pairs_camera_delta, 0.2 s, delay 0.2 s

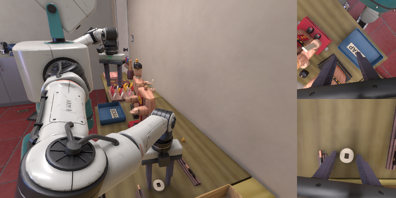R 36 296 552, -2 91 41, 98 -7 20, 57. L -189 -80 859, -1 91 41, -96 -12 24, 57. Base. Camera 518, 1 -91 -41

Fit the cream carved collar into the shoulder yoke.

R: position x=+0 y=+9 z=+3 rotation rx=+0.0 ry=-0.4 rz=-0.2
